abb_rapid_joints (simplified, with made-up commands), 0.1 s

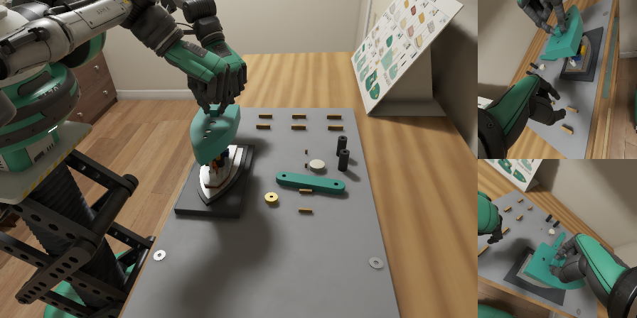R joints 113 24 -91 115 67 -89 92, 447 34 159, -1 1 -100, 100 0 -1, 4, tips 15 33 124, 16 60 125, 7 45 63, -10 42 56, -22 42 51. L joints 125 81 -118 129 92 -49 0, 427 199 90, 0 0 -100, -68 73 0, 13, tips 15 -28 125, 15 -66 126, 7 -44 73, -9 -40 66, -21 -39 59. Torso joints 230. Base. Camera 615 -492 442, -19 78 -60, 98 18 -9
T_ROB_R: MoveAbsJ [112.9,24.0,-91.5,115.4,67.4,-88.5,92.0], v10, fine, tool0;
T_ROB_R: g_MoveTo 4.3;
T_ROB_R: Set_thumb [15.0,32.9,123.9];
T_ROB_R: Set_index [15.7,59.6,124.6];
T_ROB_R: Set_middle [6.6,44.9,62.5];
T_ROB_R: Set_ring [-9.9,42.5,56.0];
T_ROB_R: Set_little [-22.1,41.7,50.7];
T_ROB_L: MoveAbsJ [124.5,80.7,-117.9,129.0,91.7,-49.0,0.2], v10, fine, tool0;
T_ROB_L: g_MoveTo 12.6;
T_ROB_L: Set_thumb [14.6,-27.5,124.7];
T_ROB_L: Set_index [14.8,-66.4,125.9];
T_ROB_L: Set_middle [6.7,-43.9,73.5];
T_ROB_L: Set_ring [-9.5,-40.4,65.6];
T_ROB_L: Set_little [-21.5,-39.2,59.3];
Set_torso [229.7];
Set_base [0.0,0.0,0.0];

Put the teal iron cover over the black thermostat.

T_ROB_R: MoveAbsJ [112.7,24.0,-92.8,115.6,66.9,-87.5,92.6], v60, fine, tool0;
T_ROB_R: g_MoveTo 0.0;
T_ROB_R: Set_thumb [18.1,59.5,113.1];
T_ROB_R: Set_index [20.6,35.6,113.4];
T_ROB_R: Set_middle [6.6,44.9,62.4];
T_ROB_R: Set_ring [-10.0,42.0,56.6];
T_ROB_R: Set_little [-21.5,41.8,51.3];
T_ROB_L: MoveAbsJ [123.9,80.5,-118.4,128.9,91.2,-48.4,0.3], v30, fine, tool0;
T_ROB_L: g_MoveTo 12.4;
T_ROB_L: Set_thumb [14.7,-28.2,124.7];
T_ROB_L: Set_index [14.7,-66.2,125.8];
T_ROB_L: Set_middle [6.6,-44.0,73.3];
T_ROB_L: Set_ring [-9.5,-40.6,65.3];
T_ROB_L: Set_little [-21.3,-39.2,59.4];
Set_torso [233.6];
Set_base [0.1,-0.1,0.0];
